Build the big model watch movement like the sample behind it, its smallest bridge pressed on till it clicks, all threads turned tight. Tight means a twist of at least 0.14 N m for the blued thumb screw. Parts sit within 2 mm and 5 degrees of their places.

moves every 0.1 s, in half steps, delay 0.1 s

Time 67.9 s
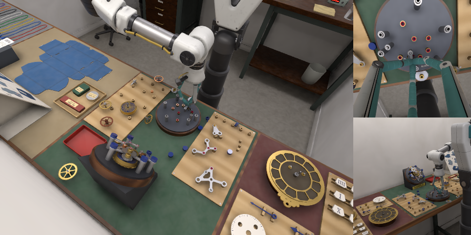C552 R525656391500600499475501597000t500497699i505504699m496504699e443566420

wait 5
R501502502t500507498i492494497m508494497
R501506502t500504498i495497498m504496498
R501508502
R503512500t500509496i489493495m510493495
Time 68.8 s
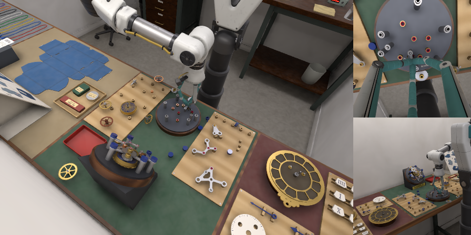C552 R525656392500600500475501597000t500496699i505504699m496504699e443566420

R503514500t500515494i483490492m517489492
R503516500t500516494i482489492
R501520502t500515495
R501522502
R501526502t500510497i488492496m511492496
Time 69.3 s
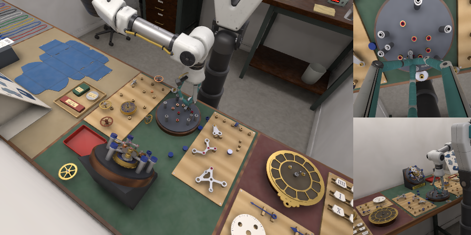C552 R525656391500600499475501597000t500497699i505504698m496504699e443566420

R501528502t500508498i491494497m508493497
R501530502
R501532502
R502500499500500500500
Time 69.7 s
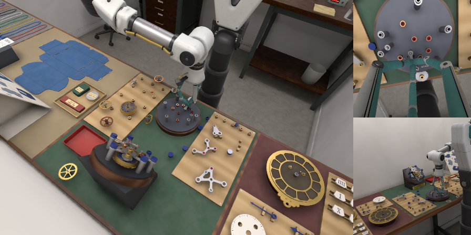C552 R525656391500600499475501597000t500497698i505504698m496505698e443567420

R503498500
Ri490493497m509492497
Rt500509497i489492496m511491496
Rt500510496i487491495m512491495
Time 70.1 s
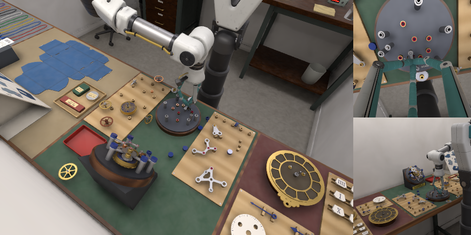C552 R525656391500600499475501597000t500497699i505504699m496505699e443567421

Rt500511496i486490494m513490494
R501502502501500502500t500513495i484490493m515489493
R501500502t500507498i491494497m508493497
R501496502t500506498i493495497m506494497
R495488506500502500500t500511496i487491494m513491494
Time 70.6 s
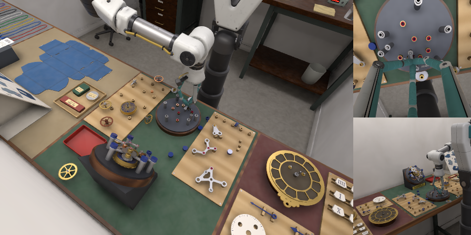C552 R525656391500600500475500597000t500497699i505504699m496504699e443567420

R483476513500508500500t500515494i482489492m517488492
R461466528500516500500t500511495i486491493m513491493
R437464543500526500500t500505498i493495497m507495497
R415466557500534500500t500493500i504501500m496501500
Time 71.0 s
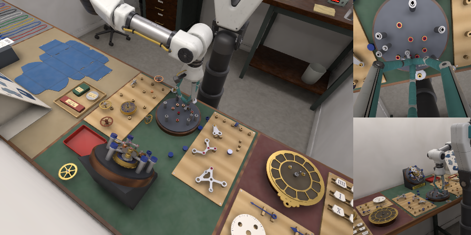C552 R522653393500600500478500597000t500497700i505504699m496504699e441565423

R400470567500540500500t500497500i501500500m499499500
R391476571501544502500t500493500i505503500m495502500e430458652
R388484574501546502500t500490500i509505500m491505500e440458665
R386492575501546502500t500487500i511507500m488507500e450454675
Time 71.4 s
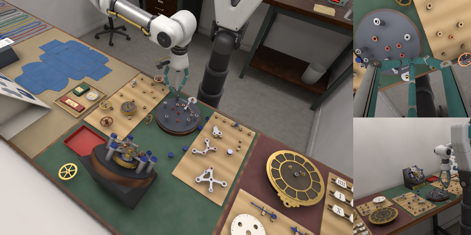C552 R508649402500600499497501600003t500492699i507504699m493504699e430560442

R387498576500546500500i508505500
R386504575500544500500
R388510574501544502500
R394516569501542502500
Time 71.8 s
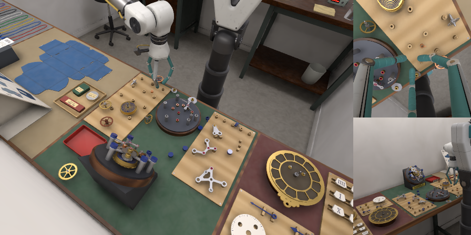C552 R489648414500600499522500598029t500479700i518511699m482511699e423553469

R403520564501540502500
R420518554501532502500
R437516543500526500500
R461510528
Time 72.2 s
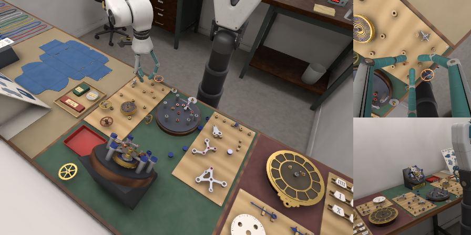C552 R473651424500600500543500590030t500479700i518511699m482511699e424549492

R479504516500510500500
R494500505
hold
hold
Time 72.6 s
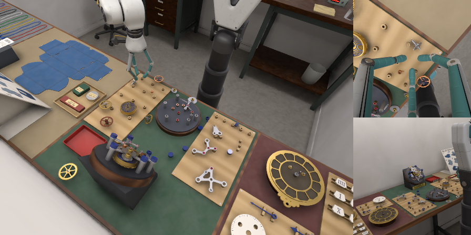C552 R468653428500600500549500587030t500479700i518511699m482511699e426547499

hold
R497508502
R491518502
R484526502
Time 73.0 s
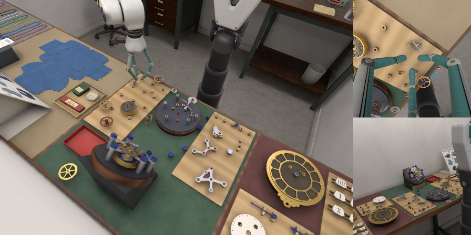C552 R467653428500600500549500587030t500479700i518511699m482511699e426547498

R483528501
R487528500
R496526501
R500520500
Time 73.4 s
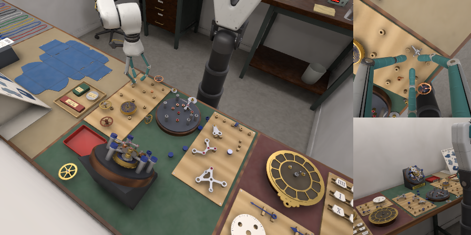C552 R465658428500600500549500587030t500479700i518511699m482511699e426548499

R503516500
R504512502
R506512505
R508508507
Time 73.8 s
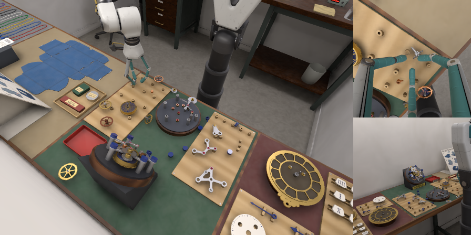C552 R465661428500600500549500587030t500479700i518511699m482511699e426549498

R512506509
R512504509
R512504509i501501501
R512506509
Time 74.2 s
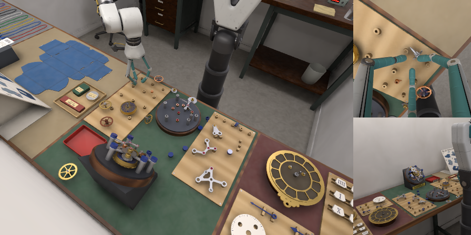C552 R466661429500600500549500587029t500479700i517511699m482511699e426549498

R510506507i502500502
R509508508i503500502
R509508508
R510508507
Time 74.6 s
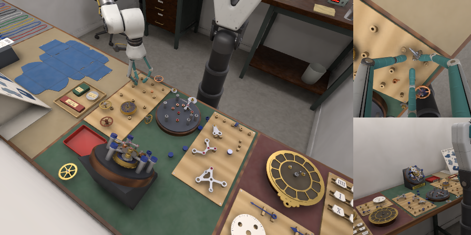C552 R467663430500600500549500587031t500479700i519512700m482511699e426550498

R510508507i500499500
R509508506
R506506505i499499499
R506506505
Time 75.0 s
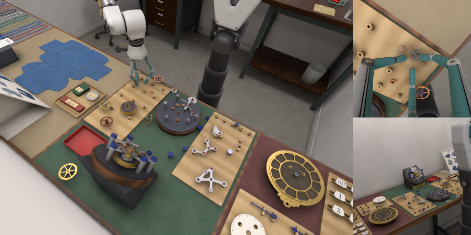C552 R468664431500600500549500587031t500479700i520511700m482511699e426550498

R506504505
R504500512
R503492520
R507482525
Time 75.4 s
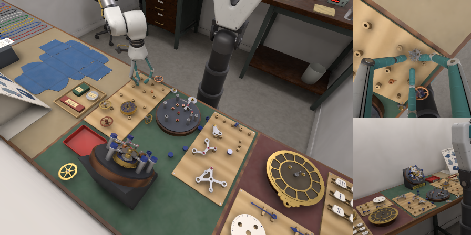C552 R468665432500600500549500587030t500479700i519510699m482511699e426550498

R513474523
R514476515
R509484508501502502500
hold
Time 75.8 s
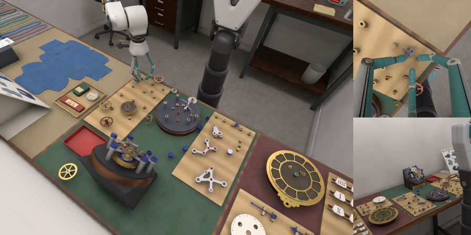C552 R469662436500600500549500587030t500479700i519510699m482511699e427548502

hold
R503496500500500500500
hold
hold
R498490494506504495500
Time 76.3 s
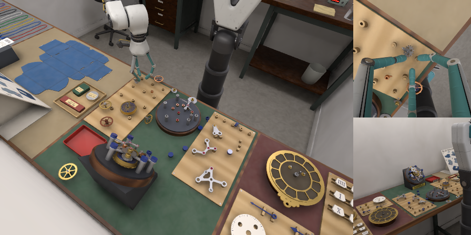C552 R469661436500600500550500587030t500479700i519510699m482511699e427548502

R491482489511508489500
R483480481523514480500
R479482476531518474500e488500461
R475486471535520470500
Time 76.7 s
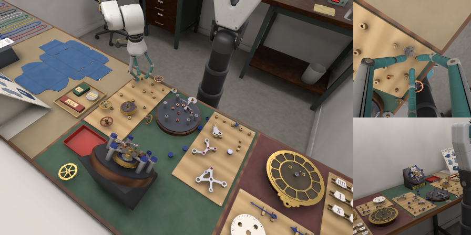C552 R468660435505600505553493585030t500479700i519510699m481511699e427548501

R474488469538522468500t500503500i497499500m502499500
R474492469541522468500t500505500i496498500m504498500
R472494471542522470500t500505500i496498500
R474496469544522472500t500504500i496498500m504498500
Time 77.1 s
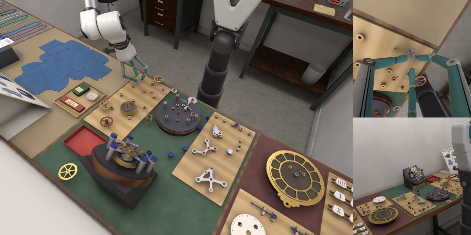C552 R465658432523594524559467574025t500482700i517509699m483510699e424550491

R474496469542520473500t500503499i496498499m503498499
R475496471543520474500t500507498i491495497m508495497
R477496473542518476500t500501500i499500500m501499500
R484496479532512483500t500503499i496498499m504498499
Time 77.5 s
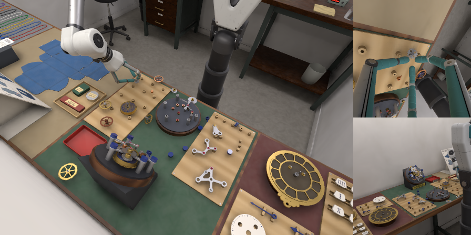C552 R462657428540582541559443557013t500487698i511506698m488507698e424555477

Rt500497501i504502502m497502502
hold
Rt500497501
hold
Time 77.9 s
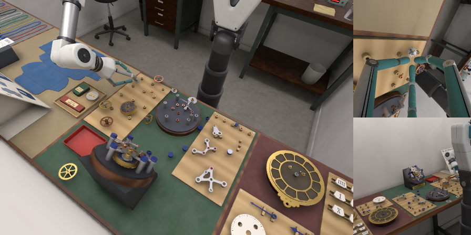C552 R460656426549572549557431545013t500487699i511506699m489507699e425559468

hold
R499504506
R499510511
R498516517
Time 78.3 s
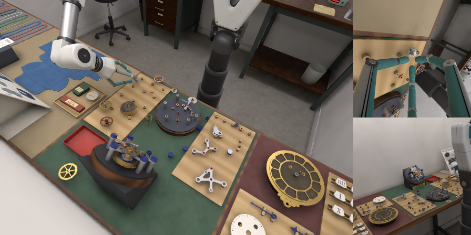C552 R460656426549572549557431545015t500486699i512507700m488507699e425559468

R497518520
R503518518
R508518517
R514516515
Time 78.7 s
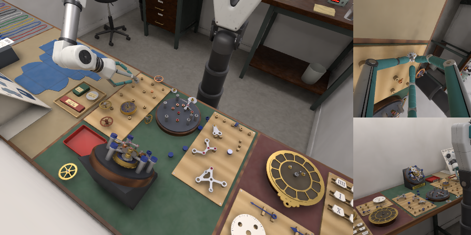C552 R459659429549572549557431545015t500486699i512507700m488507699e425560470

R514514512t500502500i499499500m501499500
R512510509t500503499i495497498m504497498
R508506507t500501500i499500500m501499500
Rt500502500i496498499m503498499
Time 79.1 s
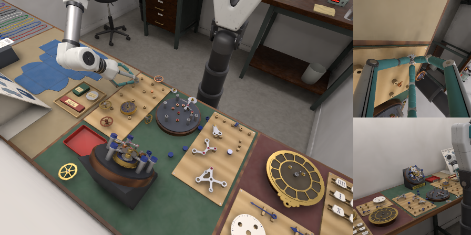C552 R461662431549572549557431545010t500488699i509505699m490505698e425561470

R504500502t500505499i493496498m507496498
Rt500500501i501501501m499501501
Rt500502501i502501502
Rt500501500i498499500m502499500
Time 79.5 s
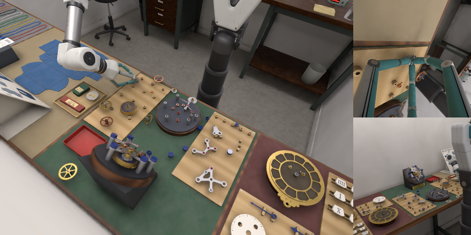C552 R461662431549572549557431545007t500489699i508505699m492505699e425561471

Rt500508497i490494496m510494496
Rt500507497i489494496m511494496
Rt500501500i499500500m501500500
Rt500504499i494497498m505497498
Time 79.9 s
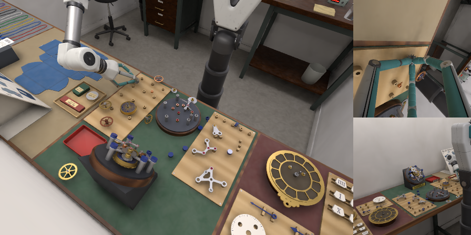C552 R461662431549572549557431545003t500492698i506503699m493504698e425561471

Rt500506498i492496497m508496497
Rm508495497
hold
hold
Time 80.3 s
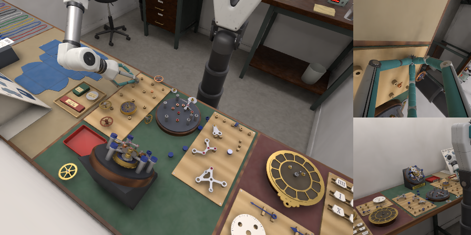C552 R461662431549572549557431545002t500493698i506503699m493504699e425561471

R506484495496500501500
R514470489493496500500m508496497
R531452478484488502500
R554440469474480502500
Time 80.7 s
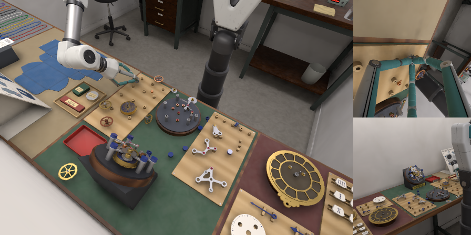C552 R462660430548573548556432547002t500493698i506503699m493504699e425561471

R577430459465472504500
R595422453458466504500
R610422446455460507500e494468492
R619428442453456508500e495472474
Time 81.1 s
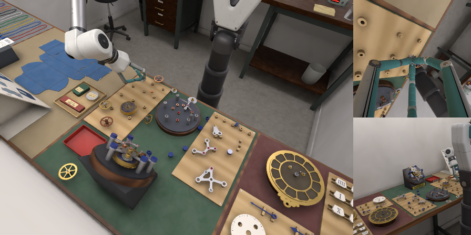C552 R472650423539583540549444567002t500493698i506503699m493504699e424556473

R627440438453454511500
R631454435454452512500
R633470433458452514500
R636484434459450516500
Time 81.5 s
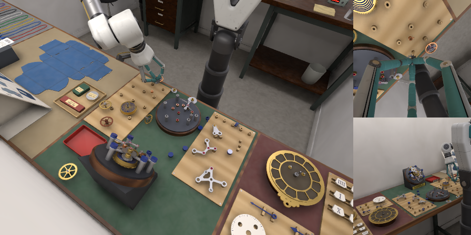C552 R490642412525593526532466588002t500493698i506503699m493504699e424553465

R635500432462450516500e536514356
R630514436463450518500e550516348
R613534446468454517500
R591548458472460516500
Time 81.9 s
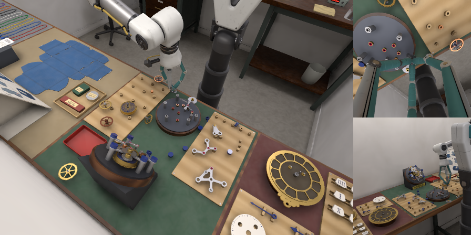C552 R510643400510599512509487599002t500493698i506503699m493504699e429555443

R568552470478468514500t500505499i491496497
R548546481484474512500
R530530490489484509500
hold
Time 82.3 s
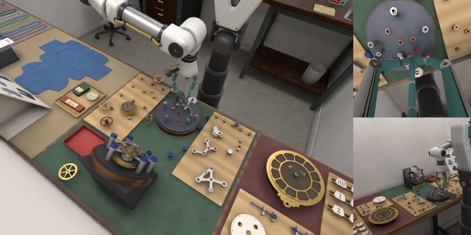C552 R519651395501600502491498600002t500493699i506504699m493504699e437560426

hold
hold
R503500500
hold
hold
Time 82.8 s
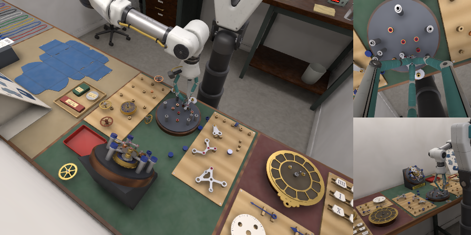C552 R520652394500600500489500599002t500493699i506504699m493504699e439561424

hold
R503498500501500502500
R503500500
R502502499502500503500
R502506499
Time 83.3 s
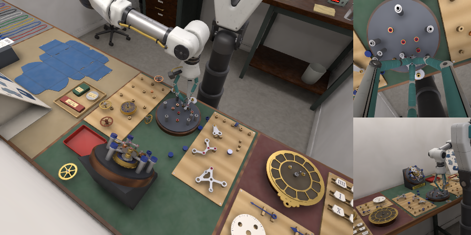C552 R520653394500600500489500599002t500493699i506504699m493504699e439562423

R503506500
R501508502
R501508502
R501508502
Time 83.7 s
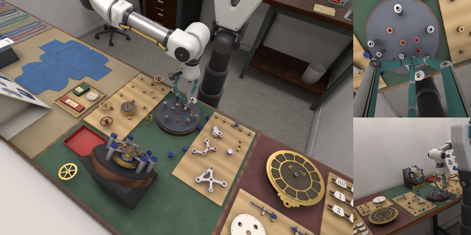C552 R520654394499600501489499599002t500493699i506504699m493504699e440562423

R503508500
R503508500
hold
hold
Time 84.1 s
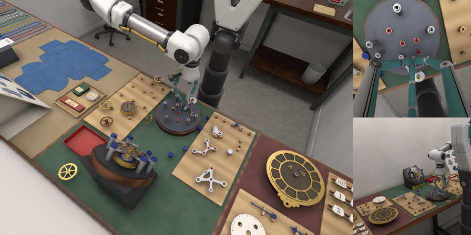C552 R520655394499600501489499599002t500493699i506504699m493504699e440563423

hold
Rt500504498i494497497m506497497
Rt500501499i498499499m502499499
Rt500499500i501500500m499500500
Rt500499500i501501500m499501500
Rt500498500i502501500m498501500
Rt500497500i502501500m498501500
Ri502501500m498501500
Rt500497500i503502500
R503496500
R503478500500498500500t500499501m499500501
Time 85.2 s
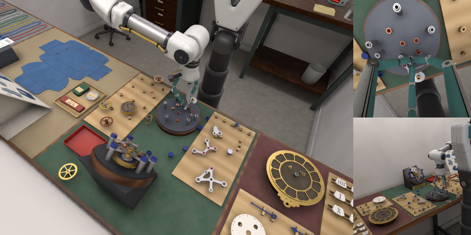C552 R520656394499600501489499599011t500488699i510506699m489506699e440563423

R499460498500494497500t500498501i502501501m499501501
R478452491500480487500i501501500
R451458482501464474500t500499500
R418470469499450463500
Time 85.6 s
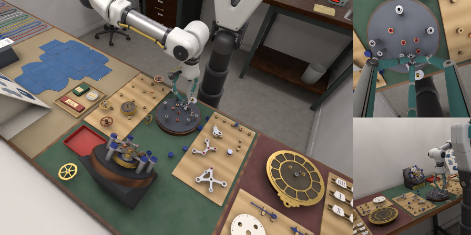C552 R519652394501600501486499599015t500486700i512507700m488507700e438561424

R394484458498440454500m499500500
R378496450491436449500
R373506446484434447500
R370520446479434446500
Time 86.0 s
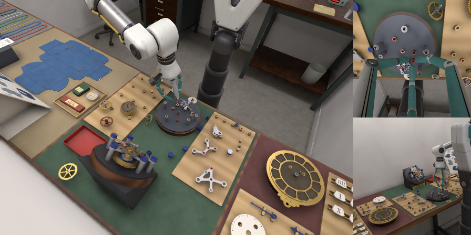C552 R506648388522598505459505591016t500486700i512507699m488507700e428556444

R374532448476436445500
R381544450473440448500
R395550455471444452500
R415546464471454459500
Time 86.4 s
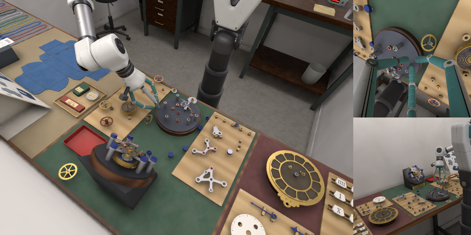C552 R488652380548588507436529571016t500486700i512507699m487507700e427561456

R437538473476466468500
R461522485484478479500
hold
R495502496
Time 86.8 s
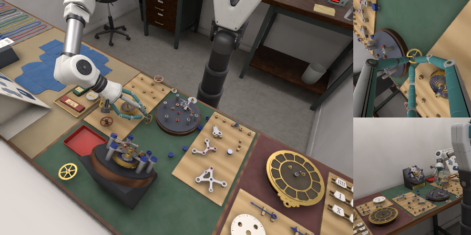C552 R477658376563577508431551551016t500486700i512507699m487507700e430569453

hold
R503498500498500501500
hold
hold
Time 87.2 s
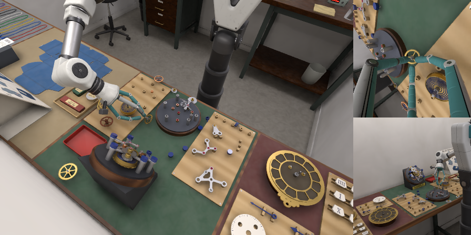C552 R476658375564577508430553549016t500486700i512507699m487507700e430570453

R508506501
R514512502500500503500
R520518503
R521520504
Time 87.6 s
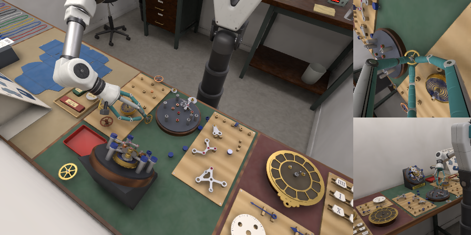C552 R477660375563577508430553549016t500486700i512507699m487507700e430571453

R521520504
R518516504t500502500i499499500m502499500
R514510502t500505499i496497499m506497498
R510506500t500501500i499499500m502499500
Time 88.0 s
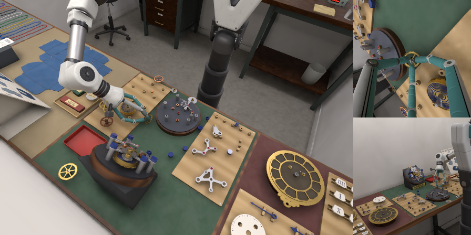C552 R479663376563577508430552549014t500487700i512507699m488507700e431572453

hold
hold
hold
Rt500505500i497498500m505498500
hold
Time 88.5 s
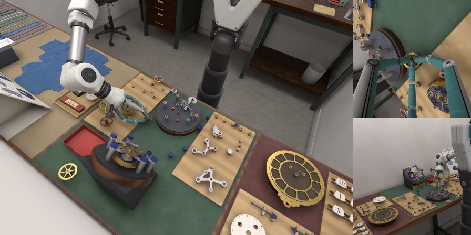C552 R480664375563577508430552549012t500487700i511506699m490506700e431573452

Rt500505500i496498500m505497500
Rt500501500i496498501m500499500
hold
Rt500503499i499499499m503498498
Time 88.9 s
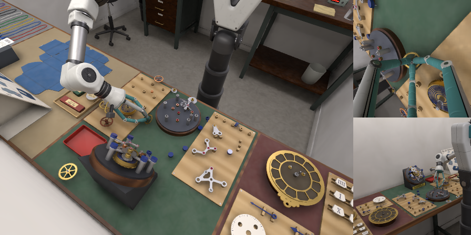C552 R480664375563577508430552549004t500491700i507504700m493504700e431573452

Rt500507497i495497496m510495496
hold
Ri494496497m508495497
Rm507494497
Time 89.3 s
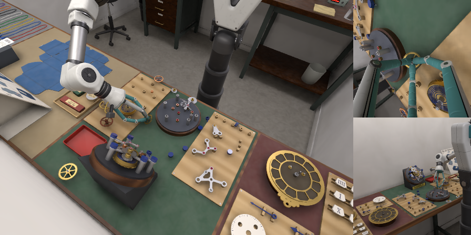C552 R480664375563577508430552549003t500492699i507504699m494505699e431573452

Ri493496497
hold
Rt500506498m508494497
Ri493496498
